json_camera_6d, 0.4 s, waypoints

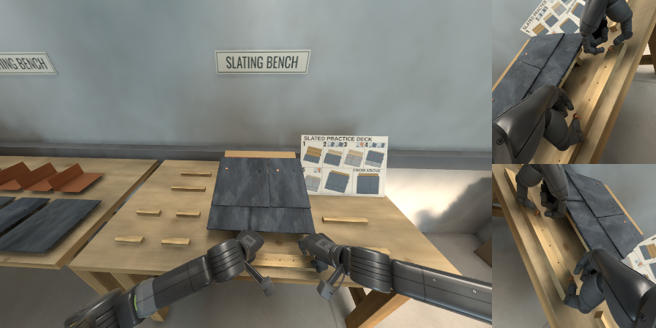R 208 313 543, 5 75 66, -49 -56 67, 10, tips 18 29 106, 18 65 108, 6 43 74, -10 40 66, -21 39 60. L 23 308 553, -3 74 67, -58 53 -62, 11, tips 17 -29 107, 17 -65 108, 7 -43 74, -10 -40 66, -22 -39 60. Base. Head 3 28. Camera 1365, 0 -85 -53
{"right": {"position": [0.208, 0.313, 0.543], "rotation": [-0.872, 0.355, -0.336, -0.487, -0.558, 0.672], "gripper": 0.010, "thumb": [0.018, 0.029, 0.106], "index": [0.018, 0.065, 0.108], "middle": [0.006, 0.043, 0.074], "ring": [-0.010, 0.040, 0.066], "little": [-0.021, 0.039, 0.060]}, "left": {"position": [0.023, 0.308, 0.553], "rotation": [0.816, 0.403, -0.415, -0.578, 0.534, -0.618], "gripper": 0.011, "thumb": [0.017, -0.029, 0.107], "index": [0.017, -0.065, 0.108], "middle": [0.007, -0.043, 0.074], "ring": [-0.010, -0.040, 0.066], "little": [-0.022, -0.039, 0.060]}, "base": [0.000, 0.000, 0.000], "head": [0.053, 0.490]}

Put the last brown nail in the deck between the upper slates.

{"right": {"position": [0.205, 0.323, 0.548], "rotation": [-0.872, 0.356, -0.336, -0.487, -0.559, 0.672], "gripper": 0.010, "thumb": [0.018, 0.029, 0.106], "index": [0.018, 0.065, 0.108], "middle": [0.006, 0.043, 0.074], "ring": [-0.010, 0.040, 0.066], "little": [-0.021, 0.039, 0.060]}, "left": {"position": [0.021, 0.318, 0.558], "rotation": [0.816, 0.403, -0.415, -0.578, 0.534, -0.617], "gripper": 0.010, "thumb": [0.017, -0.029, 0.106], "index": [0.017, -0.065, 0.107], "middle": [0.007, -0.043, 0.074], "ring": [-0.010, -0.040, 0.066], "little": [-0.021, -0.039, 0.060]}, "base": [0.000, 0.000, 0.000], "head": [0.054, 0.493]}
